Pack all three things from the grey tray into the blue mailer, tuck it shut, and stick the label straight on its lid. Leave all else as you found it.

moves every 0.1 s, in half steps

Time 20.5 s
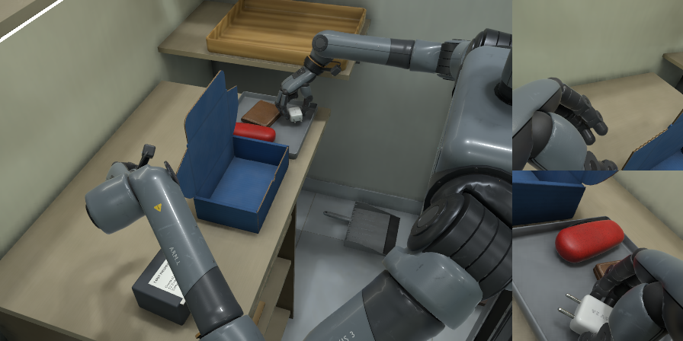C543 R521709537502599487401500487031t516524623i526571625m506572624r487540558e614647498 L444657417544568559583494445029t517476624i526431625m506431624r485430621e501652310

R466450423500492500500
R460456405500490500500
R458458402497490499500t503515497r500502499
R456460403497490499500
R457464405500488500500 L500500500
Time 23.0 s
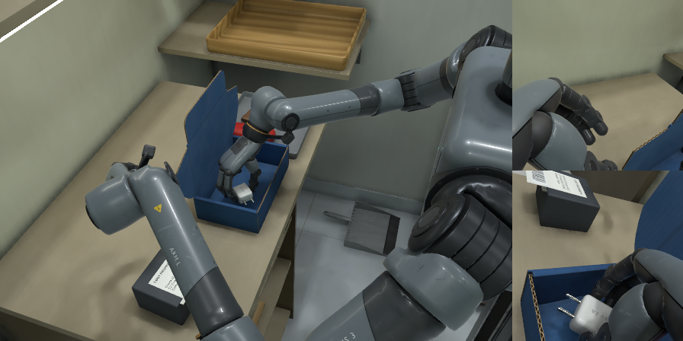C543 R483704450506599488410500457031t517523624i526571625m506571624r486543556e588660488 L444657416544568559583494445029t517476624i526431625m506431624r485430621e501652310

R497576499
R499552498
R500526500t501508498i500495499m500497499
R501508502t499500500i500499500m500499500
Rt500499500i500501500m500501500
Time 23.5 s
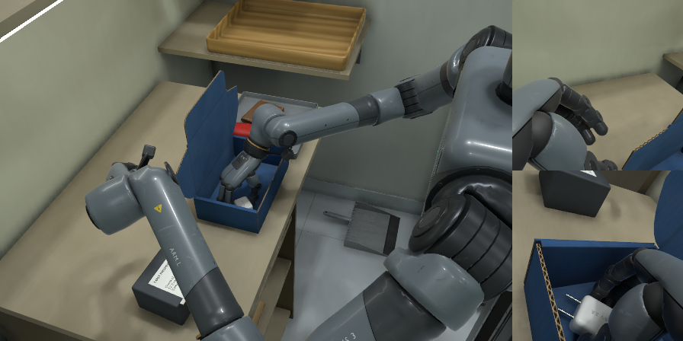C543 R483714450506599488410500457033t516521624i526571625m506571624r486543556e589663485 L444657416544568559583494445029t517476624i526431625m506431624r485430621e501652310

R501504502t500499500i500502500m500502500
Rt500499500i500503500m500503501
Rt500498500i500503500m500504501
Rt500493500i501507500m500510501r500498504
Rt501493500m500512501r500497506
Rt501496500m500513501r500498507
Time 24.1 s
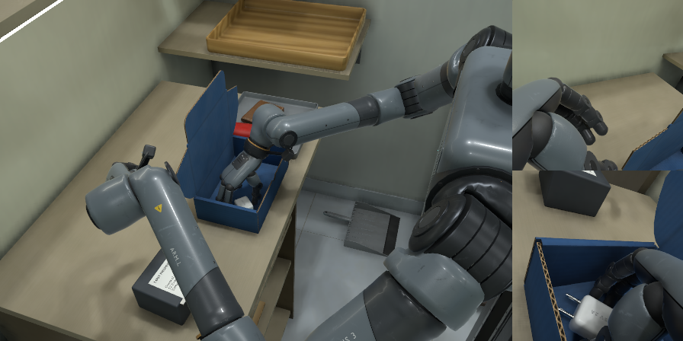C543 R483714450506599488410500457047t517514624i526579625m506577623r487541561e589663485 L444657416544568559583494445029t517476624i526431625m506431624r485430621e501652310

Rt500499500m500511502r500499506
Rr500500504
Rm500507502r500500503
hold
hold
R500460500
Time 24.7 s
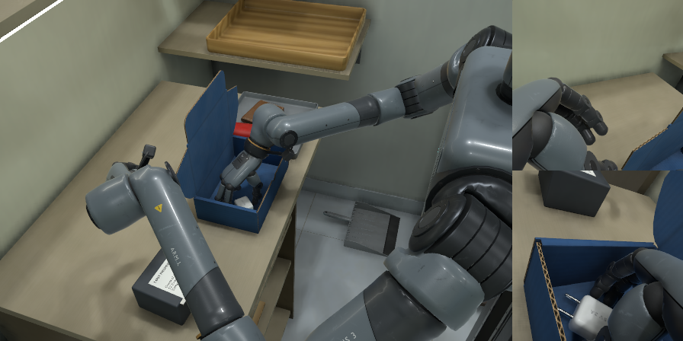C543 R483713450506599488410500457051t517514624i526579625m506583625r487540566e589663485 L444657416544568559583494445029t517476624i526431625m506431624r485430621e501652310

R500418504
R506408522500506500500m500497500
R520430546499516498500m500493499
R533456571499524498500
R540474590502528499500
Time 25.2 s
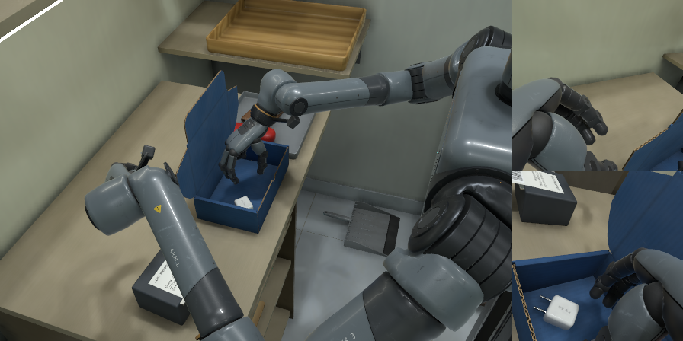C543 R488695462504599487405500469049t517514624i526579625m506580625r487540566e594658492 L444657416544568559583494445029t517476624i526431625m506431624r485430621e501652310

R542482598502530499500
R543482600500532500500
R541484599500532500500
R534486601502530499500
R528490602501530497500
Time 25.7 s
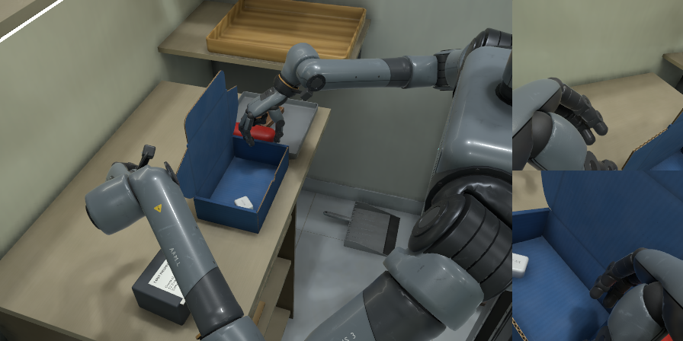C543 R498691489500599487400500498049t517514624i526579625m506580624r487540566e610652496 L444657416544568559583494445029t517476624i526431625m506431624r485430621e501652310

R525492604501532497500
R520496604502532499500
R515498603502530499500
R511500605502530499500
R508500607503532501500
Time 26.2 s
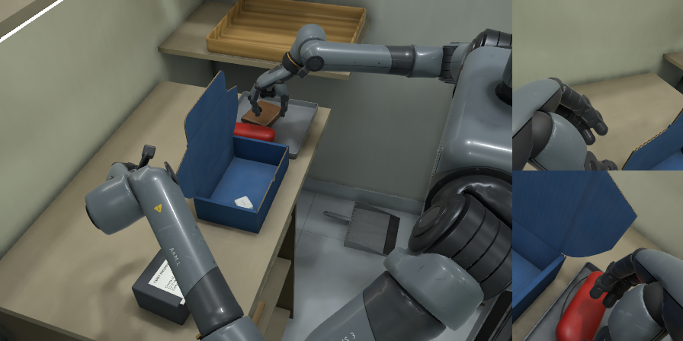C543 R502690517498599487404501526049t517514624i526579625m506580624r487540566e614649497 L444657416544568559583494445029t517476624i526431625m506431624r485430621e501652310

R504504607503532501500
R501504607502532499500
R501504607502532499500
R501502599503530501500
R502502562503518501500
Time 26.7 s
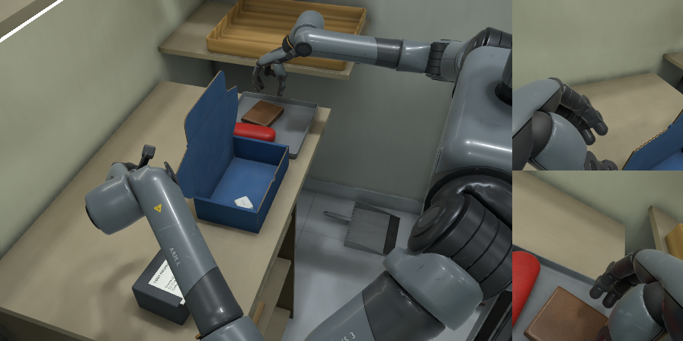C543 R502691545494599489415501552049t517514624i526579625m506580624r487540566e608648499 L444657416544568559583494445029t517476624i526431625m506431624r485430621e501652310

hold
R500500500
hold
R499500498500500500500
Rt500494500i501508499m500503500r500500501
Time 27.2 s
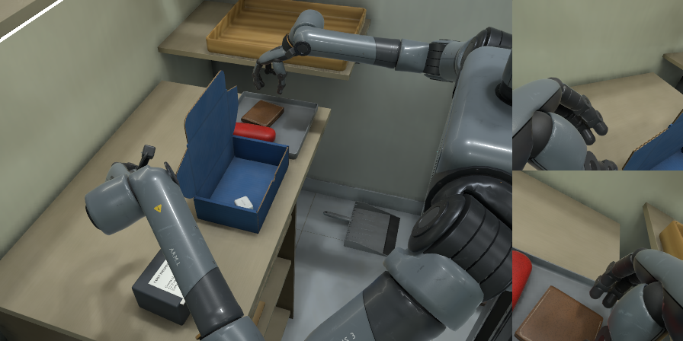C543 R502691546494599489415501553049t517514624i527579625m506580624r487540566e607648499 L444657416544568559583494445029t517476624i526431625m506431624r485430621e501652310

Rt500477499i503525495m500517498r500502515
Rt500460491i504538489m500532494r499526542
Rt500458485i504537486m500540488r495562546
Rt501470484i503527486m500534485r493587521
Ri502515490m500520489r494568497
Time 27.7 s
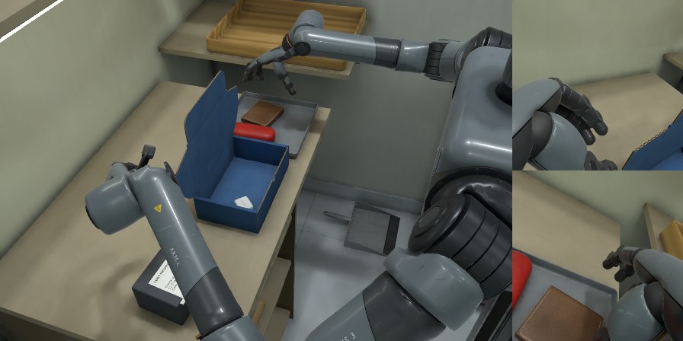C543 R502691546494599489415501553096t517471614i531623611m506621614r483595617e607648499 L444657416544568559583494445029t517476624i526431625m506431624r485430621e501652310

Ri501507495m500510493
Rt500497496r499510493
hold
R498504501t500503502i500496503m500497503r500496504
R493520500t500507507i499491508m500491508r501490509
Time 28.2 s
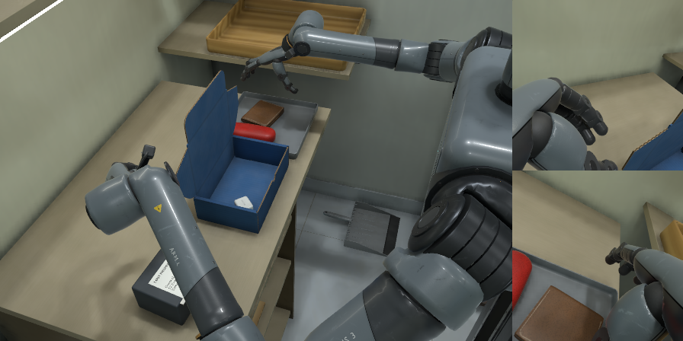C543 R502692546494599490415501553096t517465607i532628608m506629609r480628606e606648499 L444657416544568559583494445029t517476624i526431625m506431624r485430621e501652310

R486534497t500512510i499488510m500489510r501489509
R484538496t500511508i499488509m500488509r501488509
R484538496500502500500t500510506i499493505r501495504
R485540498t499501501i500498500m500500499r500496503
R485540498501502502500t499496499i500497502m500498502r500498501
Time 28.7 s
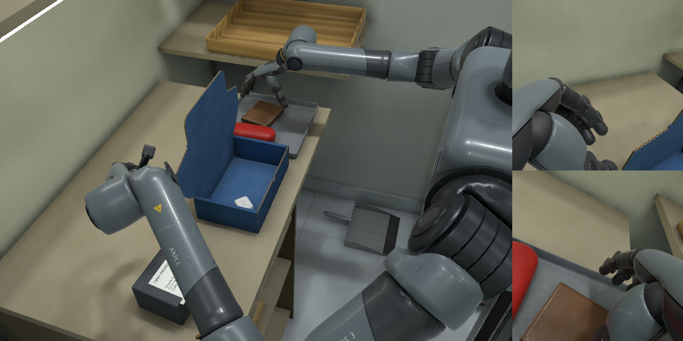C543 R497702545494599489416501554096t517477618i530616617m506617618r481616616e602652497 L444657416544568559583494445029t517476624i526431625m506431624r485430621e501652310

R487544498t500501499i500496502m500497502r500497502
R491548496t500500499i500497502
R495546499t500501500i500498502m500497502r500498501
R497538499t500502501i500499501m500499501
R500520500
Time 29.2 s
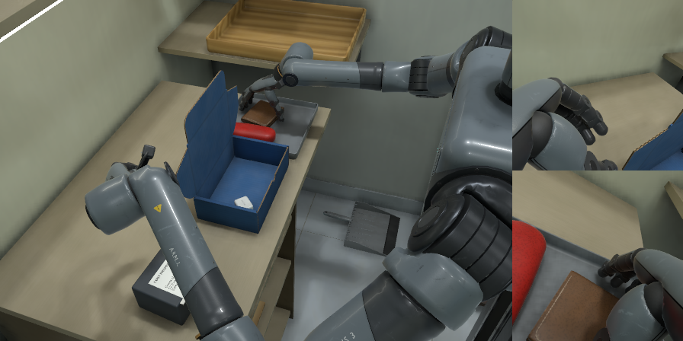C543 R496713545494599489416500554096t517480618i530612620m506613621r481613618e597655494 L444657416544568559583494445029t517476624i526431625m506431624r485430621e501652310

R502506499
hold
Rt500505502i500496502m500495502r500497502
Rt500506503i499495503m500494503r500496503
Rr500495503
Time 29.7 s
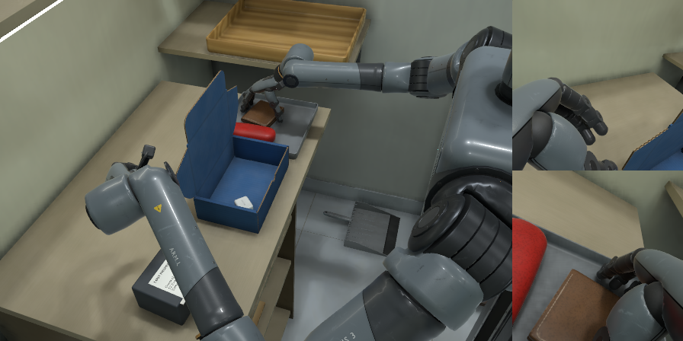C543 R496713545493599490416500554096t517485621i529609622m506610623r482610620e598656494 L444657416544568559583494445029t517476624i526431625m506431624r485430621e501652310

Rt500504502i499495503m500495502r501494502
Rt500504502i499495502m500494501r501494501
Rt499504501r500495500
Rt499504501i500497501m500495500r500496500
R500502500t500507501i499494500m500494500r500496500
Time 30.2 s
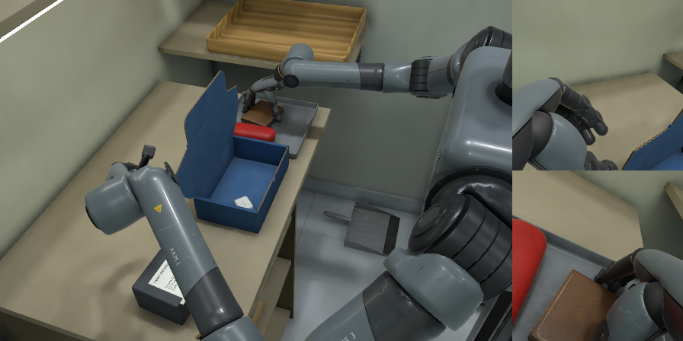C543 R496713545493599490416500554096t517490622i529602625m506605624r482602621e598656494 L444657416544568559583494445029t517476624i526431625m506431624r485430621e501652310

Rt500502500m500494500r500495500
Rt500501501i500499500m500494501r500495500
Rt500480491i500502500m500494501r500495500
Rm500494501r500501500
hold
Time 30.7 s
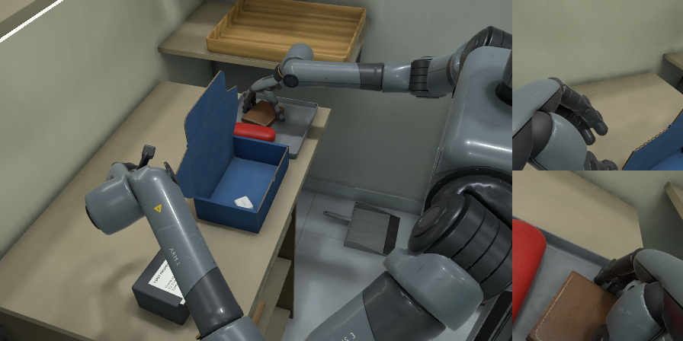C543 R496713545493599490416500554096t517474615i529601625m506599625r483598621e598656494 L444657416544568559583494445029t517476624i526431625m506431624r485430621e501652310

Rt500493496m500495500
Rm500495500
Rm500495500
Rm500495500
Rm500494500
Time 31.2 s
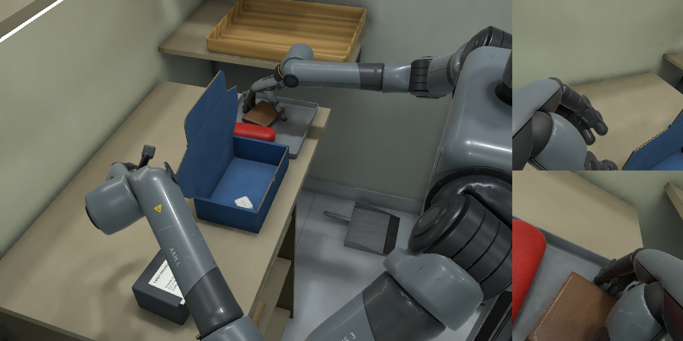C543 R496713545493599490416500554096t517470613i529601625m506595624r483599621e598656494 L444657416544568559583494445029t517476624i526431625m506431624r485430621e501652310

hold
Rm500494500
hold
Rm500494500
Rm500495501
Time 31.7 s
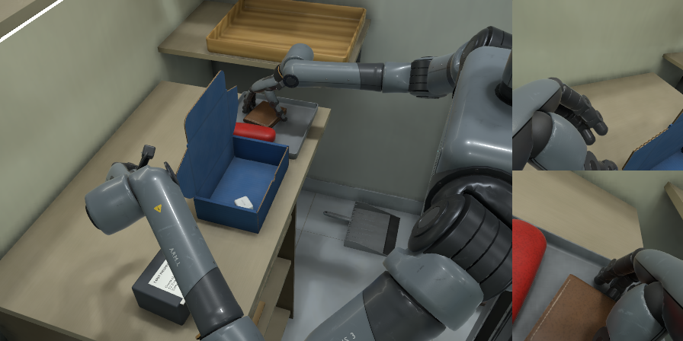C543 R496713545493599490416500554096t517470613i529601625m506589624r483599621e598656494 L444657416544568559583494445029t517476624i526431625m506431624r485430621e501652310

Rm500495501
Rm500495500
Rm500495500
Rm500495500
Rm500495500
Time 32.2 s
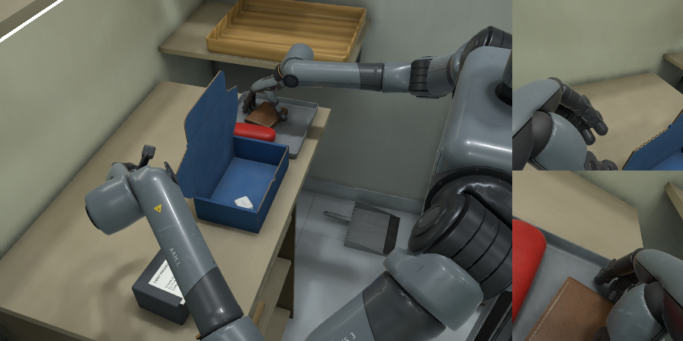C543 R496713545493599490416500554096t517470613i529601625m506585624r483599621e598656494 L444657416544568559583494445029t517476624i526431625m506431624r485430621e501652310

hold
Rm500495500
Rm500495500
hold
Rm500495500
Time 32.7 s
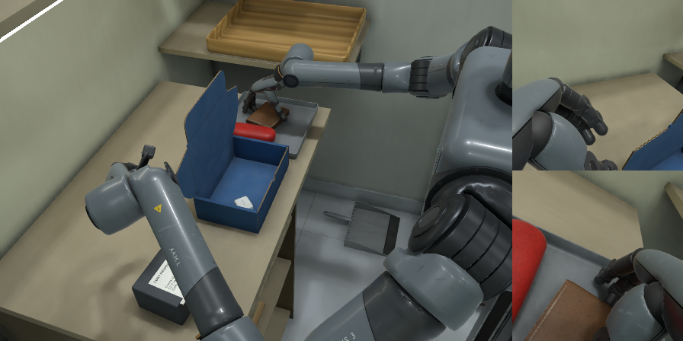C543 R496713545493599490416500554096t517470613i529601625m506579624r483599621e598656494 L444657416544568559583494445029t517476624i526431625m506431624r485430621e501652310

Rm500496500
Rm500496500
Rm500496500
Rm500496500
Rm500496500
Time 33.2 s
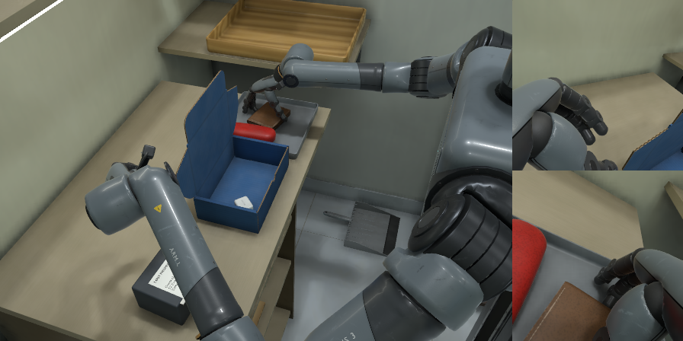C543 R496713545493599490416500554096t517469613i529601625m506575624r483599621e598656494 L444657416544568559583494445029t517476624i526431625m506431624r485430621e501652310

Rt500503502i500497501m500500501r500499500
Rt500508505i500494502m500499500
Rt500513507i499490502m500498499r500498500
Rm500497499r500498500
Rm500495499r500498500
Rt499508504i500498500r500498500
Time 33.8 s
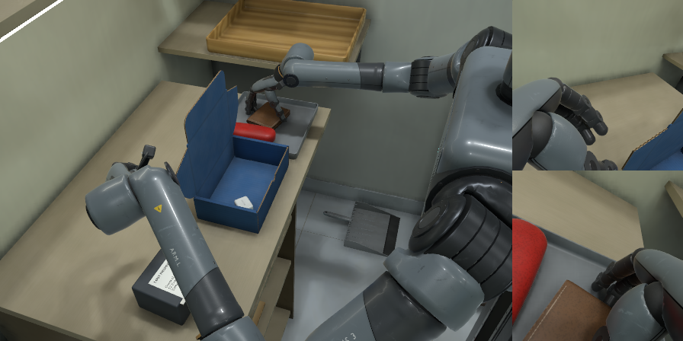C543 R496713545494599490416500554093t517474616i528591627m506577624r483597621e598655494 L444657416544568559583494445029t517476624i526431625m506431624r485430621e501652310

Rm500493499r500497500
Rt499508504i500498500
Rt499506503m500492499r500497500
Rt499508503i500495499m500485498
R498502501t499515505i500493499m500485498r500497500
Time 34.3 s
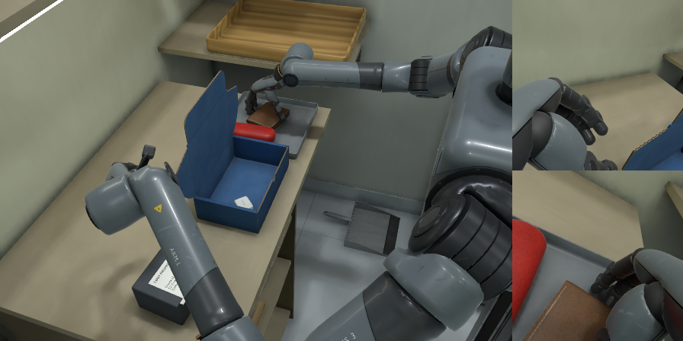C543 R496713545494599490416501554091t517474616i527588627m506576625r483593621e597655494 L444657416544568559583494445029t517476624i526431625m506431624r485430621e501652310

R500500500
hold
Rm500487497r500497500
R498504501
hold
Rt497511502r500497500
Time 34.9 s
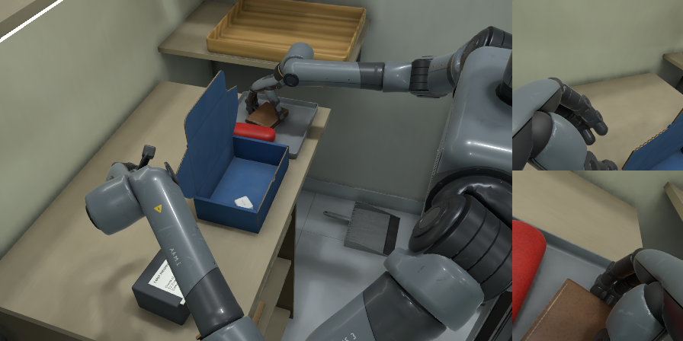C543 R496713545494599490416500554085t518480619i527583626m506580627r484589621e598655494 L444657416544568559583494445029t517476624i526431625m506431624r485430621e501652310

hold
R500496500
R502472496t496509502r500498500
R507446489500498500500
R522430471500496500500
R536430451500494500500t498508502m500482496r500498500
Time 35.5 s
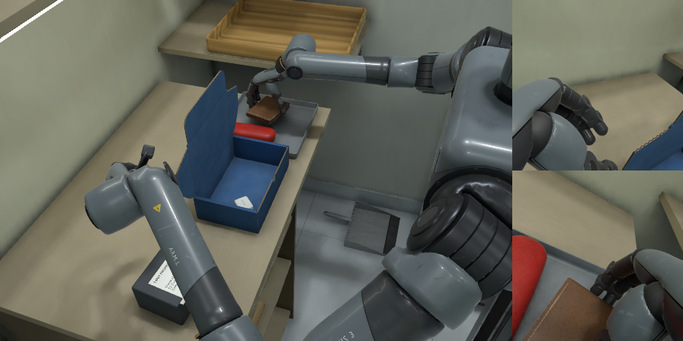C543 R498704542494599490415500553085t516482619i527584626m506581627r484586621e604653495 L443657416544568559583494445029t517476624i526431625m506431624r485430621e501652310

R537434436500492500500e567478507
R527442428498492501500
R509458418497492499500i500498500r500498500
R494474415499492498500
R483486417499492498500
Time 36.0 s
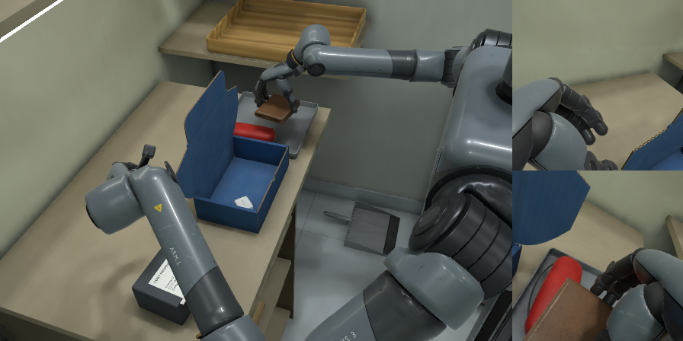C543 R503691522494599490412500547085t516481619i527584626m506581627r484583621e616651495 L444657416544568559583494445029t517476624i526431625m506431624r485430621e501652310

R479492422497492499500t499508502r500498500
R474496422498492501500
R469500416500492500500
R465504409500490500500t499509502i500497500
R461504407500490500500
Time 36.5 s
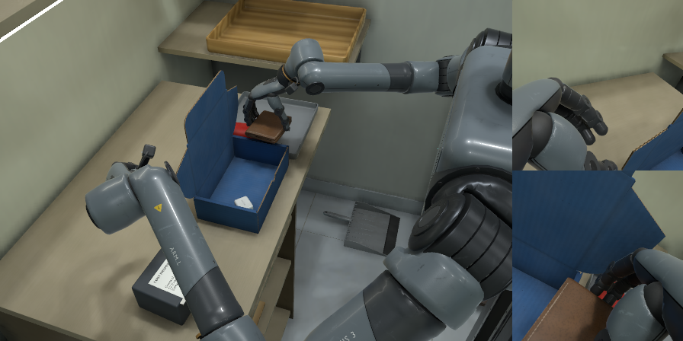C543 R496690500495599489408500540085t517481619i527584626m506581627r484582621e611656493 L444657416544568559583494445029t517476624i526431625m506431624r485430621e501652310

R461506407500492500500
R462506406500492500500
R462506406498492501500
R467504417498494501500
R481502453
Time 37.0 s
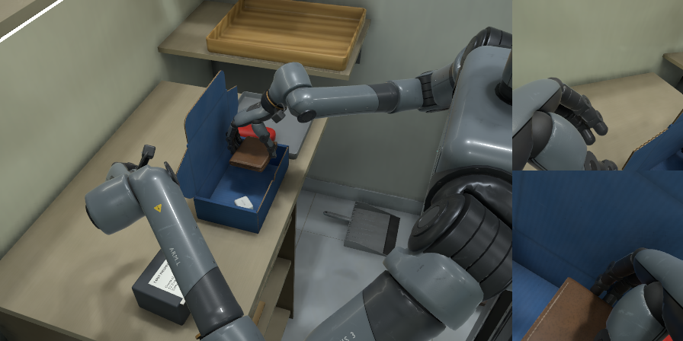C543 R486692475496599488406500534084t517482619i527584626m506581627r484582621e599662488 L444657416544568559583494445029t517476624i526431625m506431624r485430621e501652310

R494500485500498500500
hold
hold
hold
R489530509
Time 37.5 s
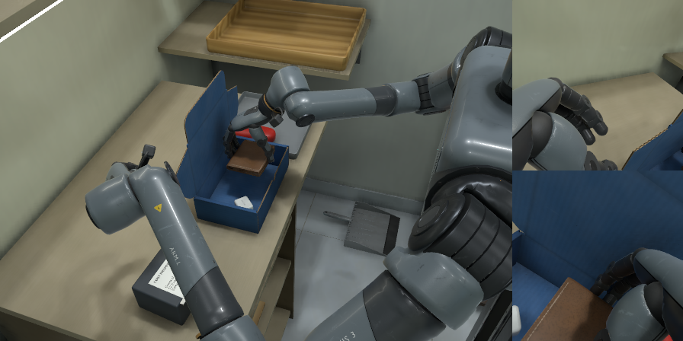C543 R486692473496599488406500533084t517482619i527584626m506581627r484582621e598663487 L444657416544568559583494445029t517476624i526431625m506431624r485430621e501652310

R477562516
R482580513
R495582503
R502566499500500500500
R502542499t498507502i500498500m500486497
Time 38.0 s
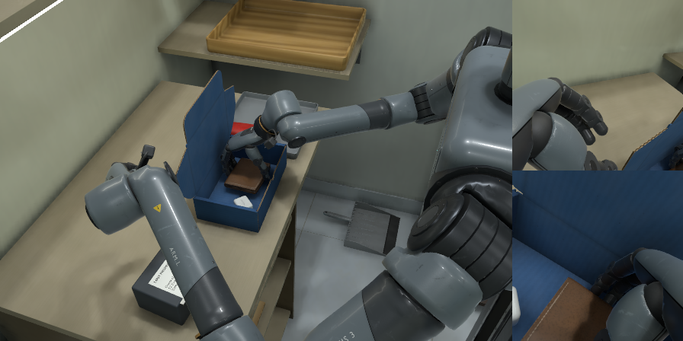C543 R482710475496599488406500533084t517482619i527584626m506581627r484582621e597666483 L444657416544568559583494445029t517476624i526431625m506431624r485430621e501652310

R502518499t499502501i500499500m500495500
Rt500499500i500501500m500501500r500501500
Rt500499499i500502500m500501500r500502500
Rt500499498i500502500m500502499r500503500
Rt500498498i500503500m500502499r500503500
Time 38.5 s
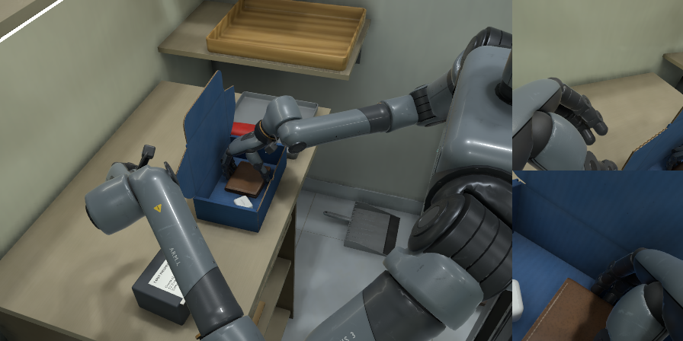C543 R482713475496599488406500533089t517479618i527586626m506584627r484584621e598667482 L444657416544568559583494445029t517476624i526431625m506431624r485430621e501652310

Rt500494498i501508500m500505499r499507500
Rt500492497i501513500m500512498r499513500
Rt500495498i501514499m500518497r498517500
Rt500500499i501511498m500521496r499516500
Rt500504501i501506498m500519497
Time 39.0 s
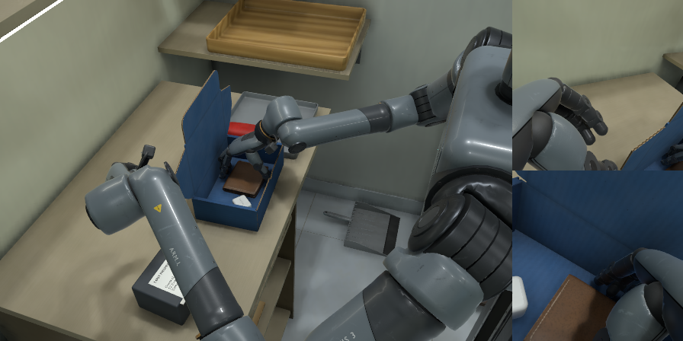C543 R482713475496599488406500533096t517473615i529601625m506598625r483600621e598667482 L444657416544568559583494445029t517476624i526431625m506431624r485430621e501652310

Rt500503501i500504499m500507500
Rt500506503m500500501
Rt500509505m500499500
Rt499505502i500497501m500498500
Rt500503501i500501500m500498501
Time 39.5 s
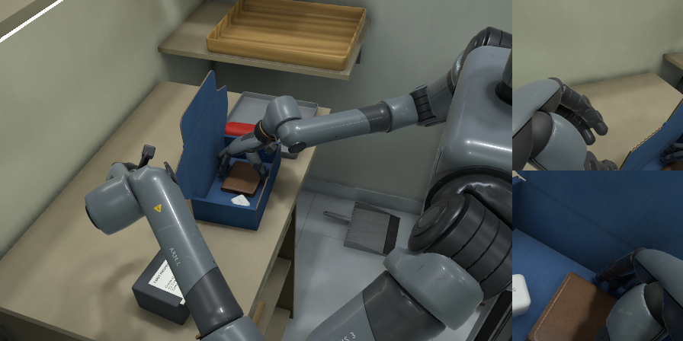C543 R482713475496599488406500533096t517484621i529605624m506609624r482607621e597667482 L444657416544568559583494445029t517476624i526431625m506431624r485430621e501652310

Rt500503501m500499500
Rt500510504i500498501m500498501
Rt500501501i500501500m500499500
Rt500502500i500499500
Rt500498499i500502499
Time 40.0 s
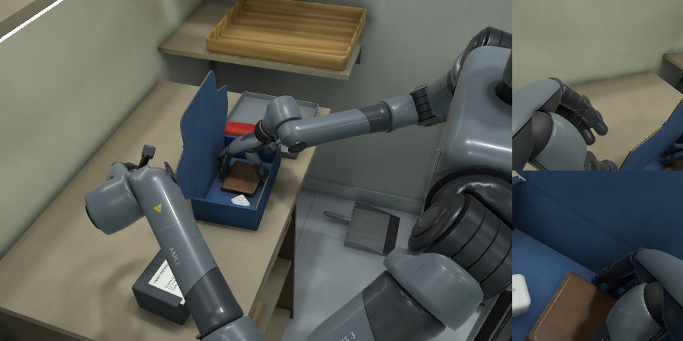C543 R482713475496599488406500533096t517488622i529604624m506606624r482607621e597667482 L444657416544568559583494445029t517476624i526431625m506431624r485430621e501652310

R500492500
R498456501t500499500e497484518
R499418503i500502499m500497500r500497500
R507416508501508502500t500503501
R515438514499518503500t500502500i500501500m500499500
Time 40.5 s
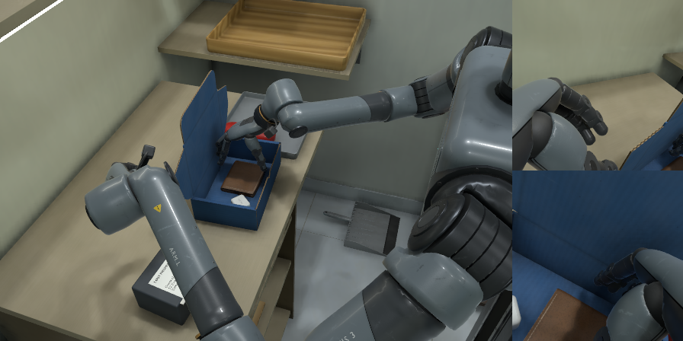C543 R483700476495599489406499535096t517488622i528600625m506604624r482604621e597664486 L444657416544568559583494445029t517476624i526431625m506431624r485430621e501652310

R517462518499526505500t500511503i500499501m500497501r500499500
R518476519498532508500t500501500i500503499m500499500
R521486520499536510500t500499500
R522488522499536510500m500501500
R523488523498534508500
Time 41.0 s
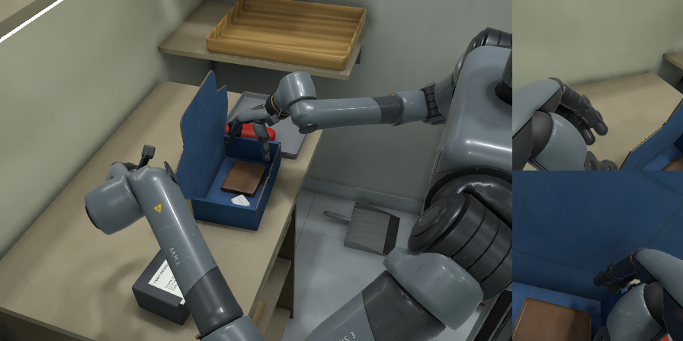C543 R488692482484598490421493561095t517491623i528600625m506603624r482604621e603667482 L444657416544568559583494445029t517476624i526431625m506431624r485430621e501652310

R523488523498534508500
R519490524499536510500
R517492525499536510500
R514492524498536508500
R513492525498536508500
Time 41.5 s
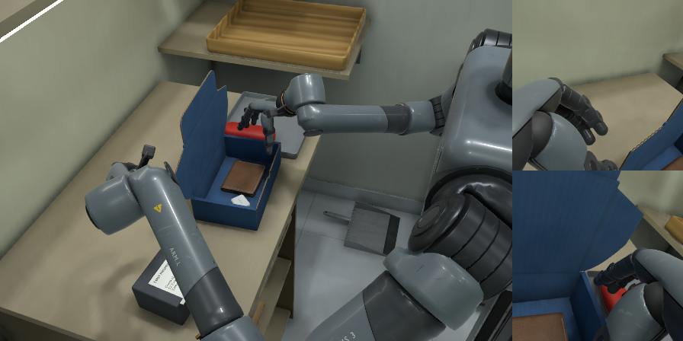C543 R492690488474596494443490581096t517490623i528600625m506604625r482603621e606671476 L444657416544568559583494445029t517476624i526431625m506431624r485430621e501652310

R509494527498536508500e495510484
R506496526500534507500
R503498528501534509500
R500500528499536510500
R499500529498536508500
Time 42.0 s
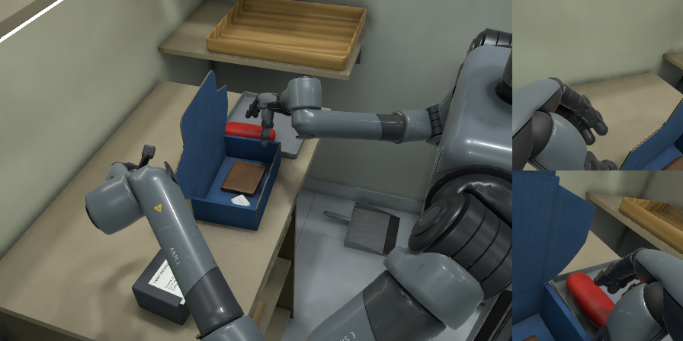C543 R494689496464593503477488597096t517490623i528600625m506604625r482603621e603674471 L444657416544568559583494445029t517476624i526431625m506431624r485430621e501652310

R497500530498536508500
R493502532499536510500
R492502530499536510500e467504492
R491502531499536510500
R491502531498534508500
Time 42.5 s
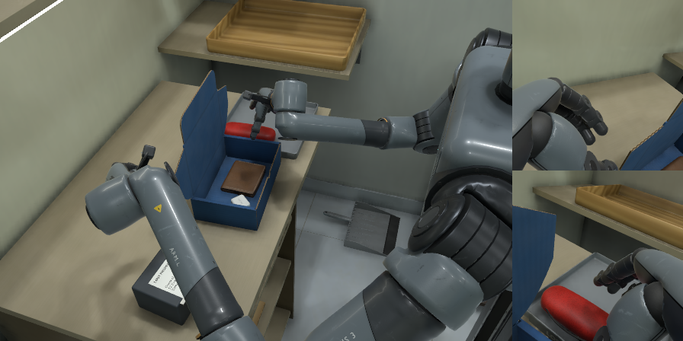C543 R492689505459590514511490599096t517490623i528600625m506604625r482603621e595676468 L444657416544568559583494445029t517476624i526431625m506431624r485430621e501652310

R491502531498534508500
R491504528500534507500
R496502516500522504500
R499500505
hold
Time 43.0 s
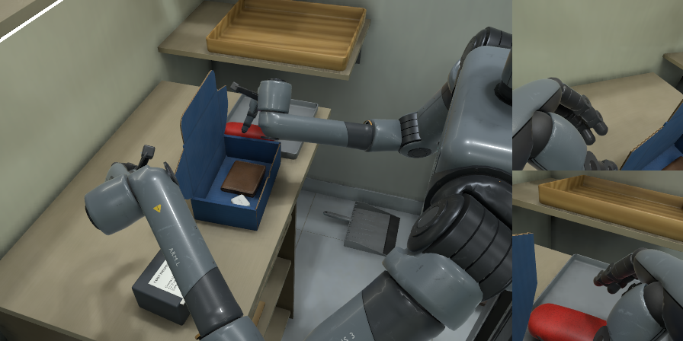C543 R490690511459588522534492594096t517490623i528600625m506604625r482603621e587676465 L443657416544568559583494445029t517476624i526431625m506431624r485430621e501652310

hold
R505498504502484499500
R509500511502468496500
R513500513504462495500
R510500513504462495500e551490530
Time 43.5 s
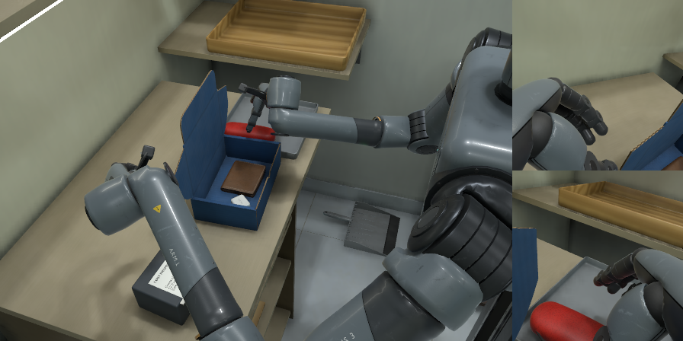C543 R491689513457589517516489598096t517490623i528600625m506604625r482603621e594676468 L443657416544568559583494445029t517476624i526431625m506431624r485430621e501652310

R510500513504462495500e549486531
R509500511503462493500e547484528
R509498511503464493500e544484527
R510498513504464495500e544480527
R510500513504462495500
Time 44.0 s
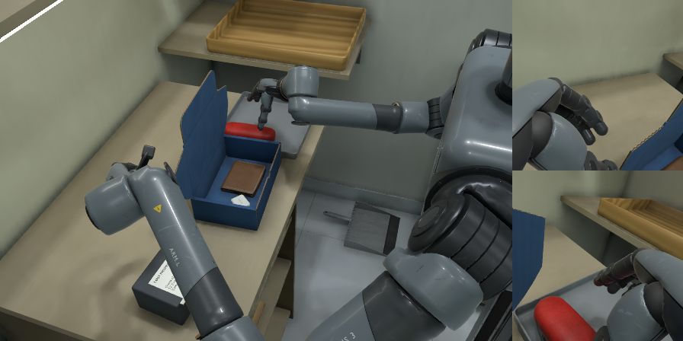C543 R494690515458591505480485597096t517490623i528600625m506604625r482603621e606671477 L444657416544568559583494445029t517476624i526431625m506431624r485430621e501652310

R510498513502462496500
R510498513502462496500
R510500513504464495500
R510498513504464495500
R509500511503462493500
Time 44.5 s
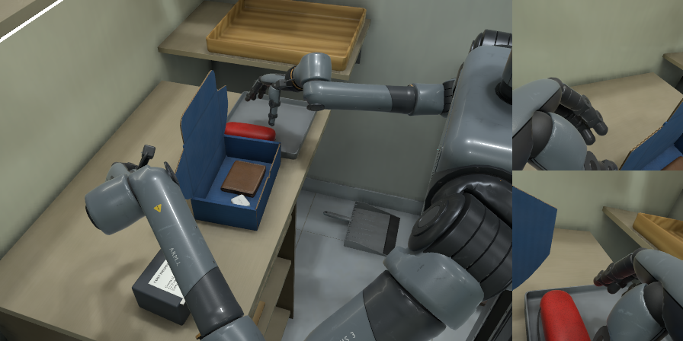C543 R496689518463593495447484584096t517490623i528600625m506604625r482603621e616664484 L444657416544568559583494445029t517476624i526431625m506431624r485430621e501652310

R509498511503462493500
R507498512502464496500e521450539
R507498512502464496500
R506500510504464495500
R505498509504462495500
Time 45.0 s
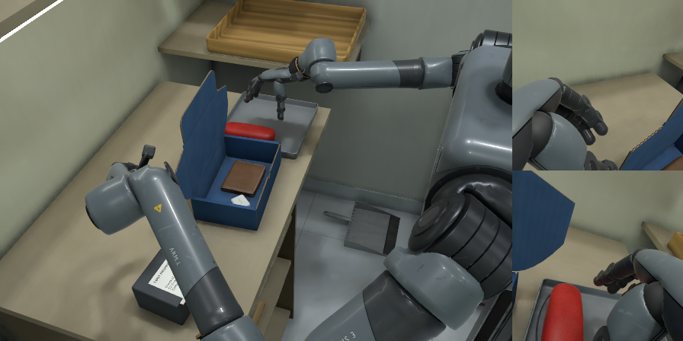C543 R498690521471595487421485560096t517490623i528600625m506604625r482603621e620651494 L444657416544568559583494445029t517476624i526431625m506431624r485430621e501652310

R503498510503462493500
R503498510503462493500
R502498508504464495500
R503500505503464493500
R501498506503462493500
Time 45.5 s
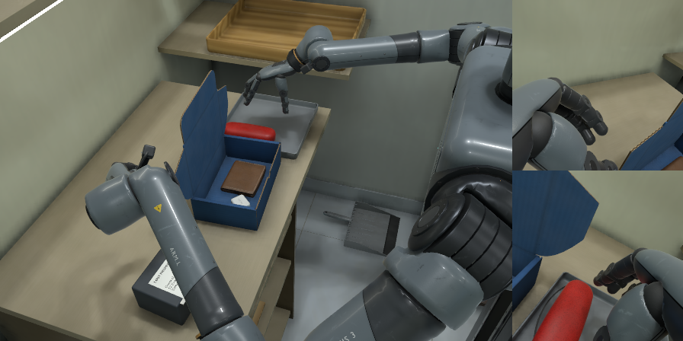C543 R499690523482597482405488528096t517490623i528600625m506604625r482603621e618637502 L444657416544568559583494445029t517476624i526431625m506431624r485430621e501652310

R501498506503462493500
R500498504502462496500
R499500503503462498500
R498498504504462500500
R498498504505462501500
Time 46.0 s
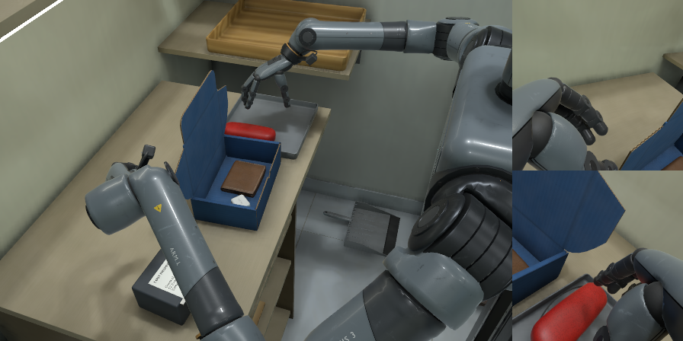C543 R500689524492598481401490493096t517490623i528600625m506604625r482603621e610636504 L444657416544568559583494445029t517476624i526431625m506431624r485430621e501652310

R495498503505462504500
R495500503505462504500
R492500502505462504500
R491500501505462504500
R491500501507462503500
